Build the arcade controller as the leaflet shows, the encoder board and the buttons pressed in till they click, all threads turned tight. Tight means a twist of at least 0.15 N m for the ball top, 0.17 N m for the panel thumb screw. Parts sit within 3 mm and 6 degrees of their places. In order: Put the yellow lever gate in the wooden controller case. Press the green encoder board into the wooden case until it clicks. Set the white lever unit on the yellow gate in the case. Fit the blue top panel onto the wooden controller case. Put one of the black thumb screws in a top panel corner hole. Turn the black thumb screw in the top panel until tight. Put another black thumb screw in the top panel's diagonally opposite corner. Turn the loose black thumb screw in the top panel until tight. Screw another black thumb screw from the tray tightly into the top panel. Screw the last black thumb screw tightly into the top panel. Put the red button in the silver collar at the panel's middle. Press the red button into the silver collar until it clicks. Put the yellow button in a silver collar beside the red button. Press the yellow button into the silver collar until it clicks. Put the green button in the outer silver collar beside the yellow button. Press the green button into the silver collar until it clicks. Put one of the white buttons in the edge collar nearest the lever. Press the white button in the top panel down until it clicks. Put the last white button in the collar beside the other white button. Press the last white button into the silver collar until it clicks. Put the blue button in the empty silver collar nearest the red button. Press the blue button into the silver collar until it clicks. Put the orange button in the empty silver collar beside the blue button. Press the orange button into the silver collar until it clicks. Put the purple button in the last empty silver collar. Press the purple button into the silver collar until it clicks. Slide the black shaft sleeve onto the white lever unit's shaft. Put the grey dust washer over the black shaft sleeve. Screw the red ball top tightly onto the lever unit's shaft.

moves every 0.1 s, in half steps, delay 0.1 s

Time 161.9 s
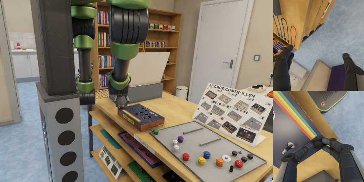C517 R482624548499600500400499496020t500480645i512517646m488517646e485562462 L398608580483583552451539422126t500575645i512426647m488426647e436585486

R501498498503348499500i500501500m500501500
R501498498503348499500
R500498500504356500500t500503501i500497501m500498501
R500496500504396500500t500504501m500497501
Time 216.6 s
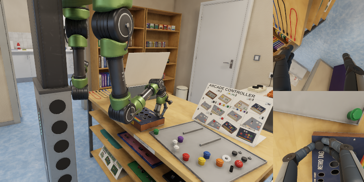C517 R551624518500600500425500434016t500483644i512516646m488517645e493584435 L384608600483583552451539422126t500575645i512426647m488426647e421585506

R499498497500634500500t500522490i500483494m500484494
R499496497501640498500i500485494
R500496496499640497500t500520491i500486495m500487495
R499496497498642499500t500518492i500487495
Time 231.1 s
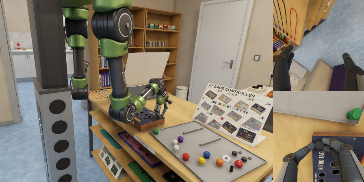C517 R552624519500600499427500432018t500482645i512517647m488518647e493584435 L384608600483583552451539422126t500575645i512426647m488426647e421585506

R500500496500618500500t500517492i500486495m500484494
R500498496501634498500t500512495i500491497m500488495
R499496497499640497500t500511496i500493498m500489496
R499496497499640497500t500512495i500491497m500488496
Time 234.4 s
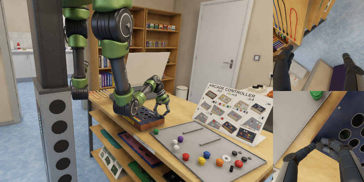C517 R552625518499600501406499535013t500485643i512514645m488517646e496581446 L384608600483583552451539422126t500575645i512426647m488426647e421585506

R502496501498574499500t500500499i500500499m500500501
R503496499498510499500t500499500i500502500m500502500
R504496500500446500500t500498500i500502500m500502500
R503498502500398500500t500499500
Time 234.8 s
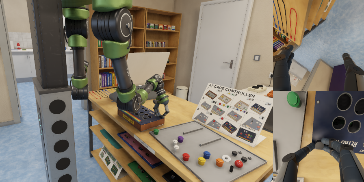C517 R552625518500600500424500566017t500483644i512516645m488518646e500578453 L384608600483583552451539422126t500575645i512426647m488426647e421585506

R502498501500372500500m500501500
R500498500501362498500
R499498497501360498500i500498499
R499498497502360497500
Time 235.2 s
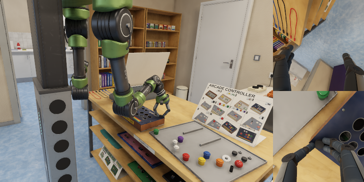C517 R552625518499600499400499503019t500482644i512519646m488519646e496581445 L384608600483583552451539422126t500575645i512426647m488426647e421585506

R501498498503360499500i500498499
R501498498504386498500t500501502i500503502m500497501
R503498499504430498500
R501498498504492498500t500497501i500502501m500501500
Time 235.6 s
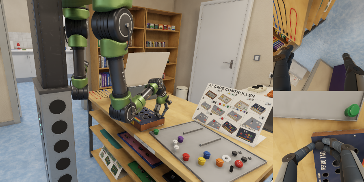C517 R552624518500600499423499436019t500482645i512519646m488519647e493584436 L384608600483583552451539422126t500575645i512426647m488426647e421585506

R500500496500556500500t500506497i500494498m500494498
R500500496500604500500t500515493i500486495m500487495
R499498497500628500500t500520490i500484493m500483493
R501498498501638498500t500512494i500492497m500488495
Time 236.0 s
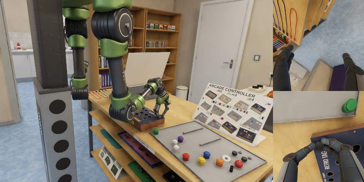C517 R552625518499600499408499460014t500485644i512515645m488517646e493583437 L384608600483583552451539422126t500575645i512426647m488426647e421585506

R501496498501640498500t500514494i500491497m500486495
R501496498499642497500t500516493i500488496m500484494
R500496500498642499500t500519491i500485495m500481493
R500496500498616499500t500510496i500493498m500490497
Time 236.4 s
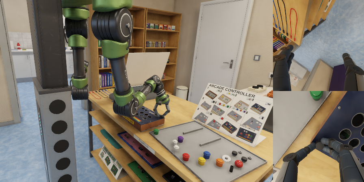C517 R552625518499600501406499535013t500486643i512515645m488517646e496581446 L384608600483583552451539422126t500575645i512426647m488426647e421585506

R502496501498572499500t500499500i500501500m500501500
R502496501498510499500t500498500i500502500m500502500
R503498502498446499500m500502500
R502498501500398500500
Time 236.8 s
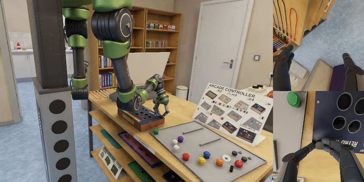C517 R552625518500600500425500566017t500483643i512517645m488518646e500578453 L384608600483583552451539422126t500575645i512426647m488426647e421585506

R501498498500370500500
R501498498501362498500
R501498498501360498500i500498499
R501498498503360499500
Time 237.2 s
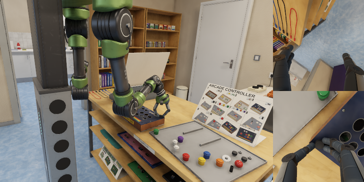C517 R552625518499600499400499503018t500483643i512518646m488519646e496581445 L384608600483583552451539422126t500575645i512426647m488426647e421585506

R500498500503360499500
R500498500504386498500t500495502i500503501m500500501
R500498500504430498500t500504499i500496499m500494498
R501498498503492499500t500514495i500489497m500487496
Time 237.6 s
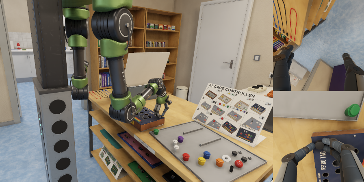C517 R552625519500600499423499436021t500481644i512518645m488519646e493584436 L384608600483583552451539422126t500575645i512426647m488426647e421585506

R500498496500556500500t500522490i500483494m500482493
R502498497500604500500t500516493i500487495m500485494
R502498497500628500500i500488496m500485495
R500498496501638498500t500513495i500490497m500487496
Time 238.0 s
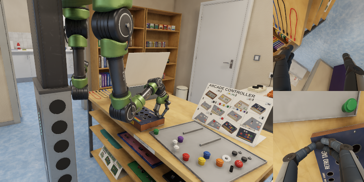C517 R552625518499600499408499460013t500485643i512515645m488517646e493583437 L384608600483583552451539422126t500575645i512426647m488426647e421585506

R499498497499640497500t500515494i500488496m500485495
R499498497499642497500t500518492i500486494m500483493
R501498498498642499500i500485494m500482493
R501498498498616499500t500509496i500492497m500491497
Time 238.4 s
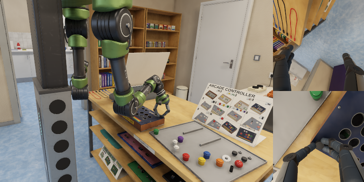C517 R552625518499600501406499535013t500486643i512515645m488516646e496581446 L384608600483583552451539422126t500575645i512426647m488426647e421585506

R503496499498572499500t500499500i500500501m500500501
R503498499498508499500t500498500i500501500m500502500
R503498499500444500500t500498500i500502500m500502500
R502500501500398500500
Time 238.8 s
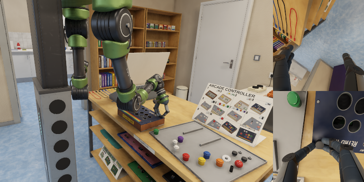C517 R552624518500600500425500566017t500483643i512517646m488518646e500578453 L384608600483583552451539422126t500575645i512426647m488426647e421585506

R500498500500372500500
R501498498501362498500
R501498498501360498500t500501500i500498499
R501498498501360498500
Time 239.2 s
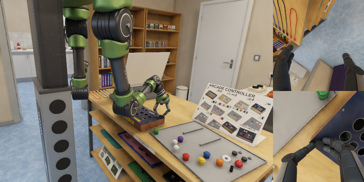C517 R552625518499600500401499513019t500483643i512519646m488519646e496581445 L384608600483583552451539422126t500575645i512426647m488426647e421585506

R500498500501360498500i500498499
R500498500504384498500t500500502i500502501
R500498500504428498500t500500501i500500501m500497499
R501498498503492499500t500509497i500492498m500490497
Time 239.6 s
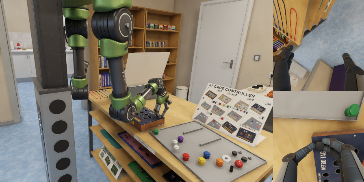C517 R552624519500600499423499436019t500483644i512519646m488519646e493584437 L384608600483583552451539422126t500575645i512426647m488426647e421585506

R500500496502556501500t500518491i500484494m500483493
R500500496500602500500t500519490i500484493m500481492
R500498496500628500500t500517492i500487495m500482493
R500498496501638498500t500512495i500491497m500486495
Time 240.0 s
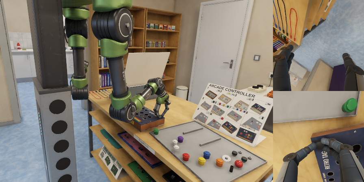C517 R552625518499600499408499460012t500486643i512515645m488517645e493583437 L384608600483583552451539422126t500575645i512426647m488426647e421585506

R499496497501640498500t500515493i500489496m500484494
R499496497499640497500t500517492i500487495m500482493
R501496498498640499500t500518492i500486495m500481493
R501496498498618499500
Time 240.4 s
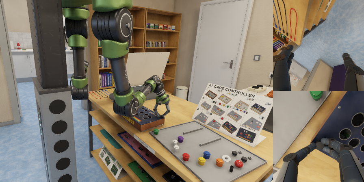C517 R552625518499600501407499535013t500486643i512515645m488517646e496581446 L384608600483583552451539422126t500575645i512426647m488426647e421585506

R502496501498576499500
hold
Rt500516492i500487495m500482493
hold
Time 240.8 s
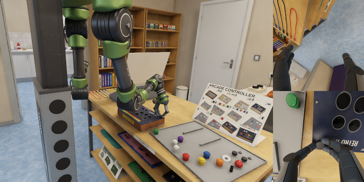C517 R551625517500600500430500571012t500486643i512515645m488517646e500578453 L384608600483583552451539422126t500575645i512426647m488426647e421585506

Rt500515493i500488496m500484494
Rt500512495i500491497m500488496
R502498501500498500500t500504499i500497499m500496499
R499498502500488500500t500499500i500501500m500501500
R499500502502452501500t500498500i500502500m500502500
R499500502502410501500i500502500
